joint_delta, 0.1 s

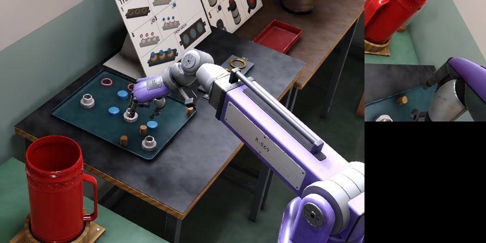R joints 38 94 21 33 -65 -72, 573 -287 141, 16 -18 -97, 92 39 8, 20, tips 15 20 122, 16 74 123, 6 36 87, -9 31 78, -18 32 71. Torso joints 645. Base. Camera 246 951 1200, 13 -76 -64, -96 -25 10

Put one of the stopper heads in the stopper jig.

R514491495490499406501t500499500i500500500m501500499r500500500l501500500 B500500500
